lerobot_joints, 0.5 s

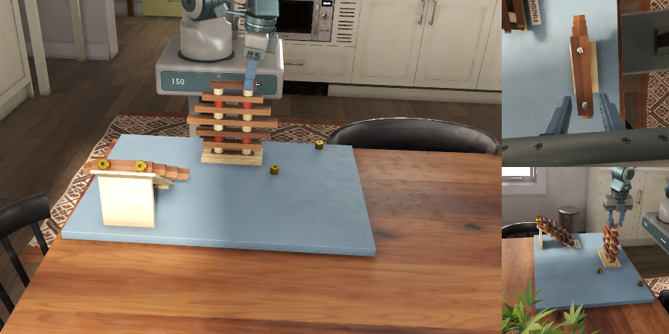R joints -42 16 -19 125 -4 43 -63, 424 134 976, -1 -14 -99, -100 2 0, 38. Torso joints 536. Camera 1604 166 1402, -88 -2 -48, -3 100 3
{"j1.pos": -42.1, "j2.pos": 15.7, "j3.pos": -19.1, "j4.pos": 124.9, "j5.pos": -3.7, "j6.pos": 43.3, "j7.pos": -62.6, "grip.pos": 35, "t1.pos": 535.6}

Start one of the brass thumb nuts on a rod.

{"j1.pos": -46.1, "j2.pos": 16.7, "j3.pos": -16.1, "j4.pos": 120.2, "j5.pos": -2.6, "j6.pos": 47.4, "j7.pos": -56.6, "grip.pos": 35, "t1.pos": 535.5}
